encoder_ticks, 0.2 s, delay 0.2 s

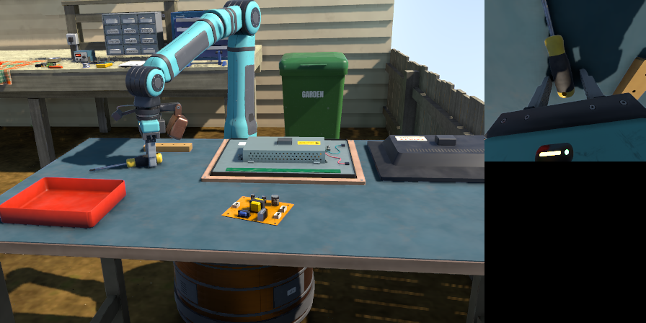R joints 23 -11 121 -1 69 -138, 488 -189 866, 1 -3 -100, -91 -42 0, 55. Base. Camera 1706 240 1296, -93 -12 -33, -12 99 -4
2314,1921,3422,2034,2834,481,55,0,0,2048

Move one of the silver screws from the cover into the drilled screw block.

2319,1917,3386,2048,2888,475,55,0,0,2048
